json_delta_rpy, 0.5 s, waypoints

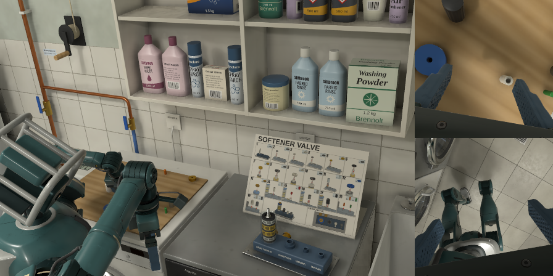R 311 -165 345, 0 0 -100, 0 -100 0, 110. L 249 502 99, 15 40 -90, 94 -35 0, 80. Base. Camera 322 -1096 1092, 14 88 -45, 98 -20 -9

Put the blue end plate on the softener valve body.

{"right": {"position": {"x": 0.0, "y": 0.0, "z": -0.2}}, "left": {"position": {"x": -76.8, "y": 43.8, "z": -46.5}, "rotation": {"roll": -0.5, "pitch": 0.4, "yaw": 9.4}}, "base": {"forward": 0.0, "left": -0.1, "turn_left": 0.0}}
